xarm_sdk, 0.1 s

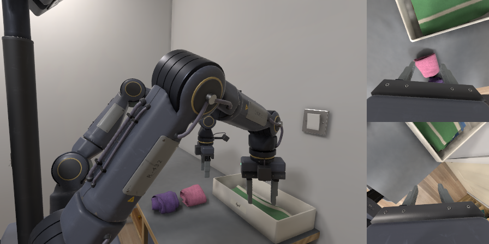R 541 -168 935, 10 -1 -100, 79 -61 8, 52. L 562 159 896, 4 1 -100, -36 -93 -3, 66. Base. Camera 79 -566 1231, 45 88 -14, 89 -45 4
right.set_servo_cartesian([541.3, -167.8, 935.1, 175.3, -3.2, 52.4])
right.set_gripper_position(402)
left.set_servo_cartesian([561.5, 159.4, 896.2, -178.5, -1.7, -21.3])
left.set_gripper_position(507)
base.move(0.0, 0.0, 0.0)

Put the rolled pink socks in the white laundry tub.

right.set_servo_cartesian([520.3, -180.4, 937.9, 176.1, -3.1, 47.9])
left.set_servo_cartesian([547.5, 165.1, 889.9, -179.2, -0.9, -13.5])
base.move(0.0, -0.1, 0.0)
